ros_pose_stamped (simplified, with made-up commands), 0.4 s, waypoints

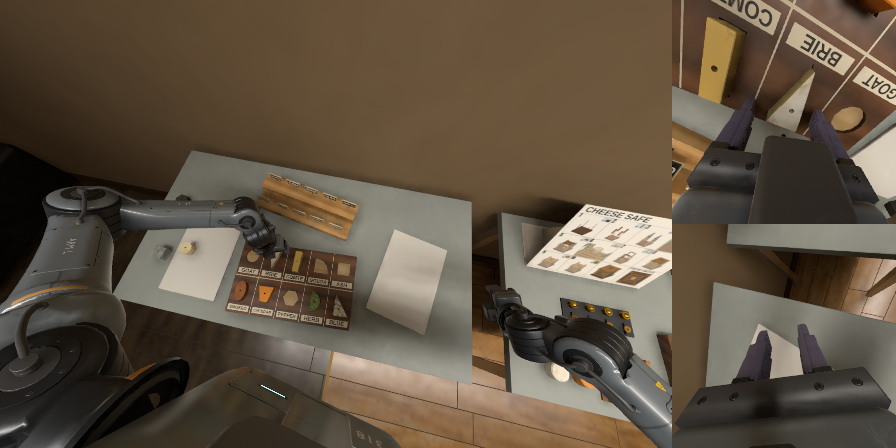R 408 -374 215, 49 -17 -86, -77 -54 -34, 36. L 323 306 40, 0 0 -100, -48 87 0, 73. Base. Head 22 69. Camera 212 20 865, 34 13 -93, 37 -93 0
right_pose: {position: {x: 0.4082, y: -0.3740, z: 0.2146}, orientation: {x: -0.836, y: 0.479, z: -0.263, w: 0.051}}
right_gripper: {position: 0.0363}
left_pose: {position: {x: 0.3226, y: 0.3058, z: 0.0402}, orientation: {x: 0.250, y: -0.968, z: 0.001, w: 0.001}}
left_gripper: {position: 0.0733}
base: {forward: 0.0000, left: 0.0000, turn_left: 0.000}
head: {pan: 0.378, tilt: 1.200}

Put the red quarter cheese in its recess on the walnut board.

right_pose: {position: {x: 0.4084, y: -0.3736, z: 0.2146}, orientation: {x: -0.836, y: 0.479, z: -0.264, w: 0.051}}
left_pose: {position: {x: 0.3495, y: 0.3687, z: 0.0697}, orientation: {x: 0.357, y: -0.934, z: 0.001, w: 0.000}}
base: {forward: -0.0001, left: 0.0000, turn_left: 0.000}
